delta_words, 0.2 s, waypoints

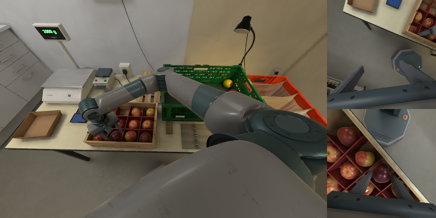R -282 610 246, 0 100 0, -78 0 -63, 68. L -538 333 -27, 0 100 0, 88 0 48, 128. Base. Head -29 55. Camera 681, 0 82 58, 100 0 0

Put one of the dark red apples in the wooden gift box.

R down 21 tipaway 0 open 4 L right 0 tipaway 0 B500499500 E500497
